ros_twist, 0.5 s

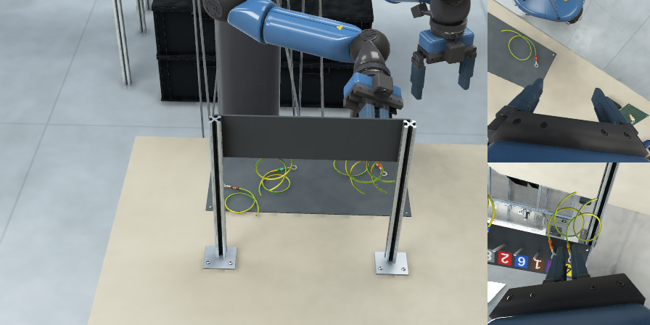R 614 2 1053, 92 -35 -18, 26 88 -40, 15. L 424 237 982, 7 1 -100, 0 100 1, 94. Camera 1591 -523 1935, -73 21 -65, 30 96 -2

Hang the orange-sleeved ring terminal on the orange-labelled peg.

right_twist: {linear: {x: -0.072, y: -0.042, z: 0.005}, angular: {x: -0.05, y: 0.02, z: 0.00}}
right_gripper: {position: 0.028}
left_twist: {linear: {x: 0.000, y: 0.000, z: 0.000}, angular: {x: 0.00, y: 0.00, z: 0.00}}
left_gripper: {position: 0.094}
